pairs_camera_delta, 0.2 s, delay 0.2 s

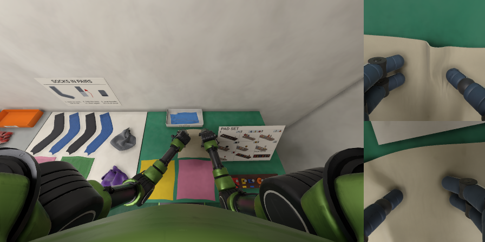R 173 163 974, 3 54 84, -8 84 -54, 49, tips 0 -34 146, 12 28 147, -12 37 147. L 7 167 972, 0 54 84, 1 -84 54, 48, tips 0 34 145, 12 -31 147, -12 -30 147. Base. Head 0 58. Camera 1730, 0 -53 -85

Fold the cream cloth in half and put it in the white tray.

R: position x=+0 y=+3 z=+3 rotation rx=-0.2 ry=+0.1 rz=+0.0 grip=-19 thumb thumb_x=+0 thumb_y=+6 thumb_z=+0 index index_x=+0 index_y=-8 index_z=+0 middle middle_x=+0 middle_y=+0 middle_z=+0 | L: position x=+0 y=+1 z=+3 rotation rx=+0.1 ry=+0.0 rz=+0.0 grip=-16 thumb thumb_x=+0 thumb_y=-12 thumb_z=-3 index index_x=+0 index_y=+9 index_z=-2 middle middle_x=+0 middle_y=+9 middle_z=-2 | base forward=+0 left=+0 turn_left=+0.0
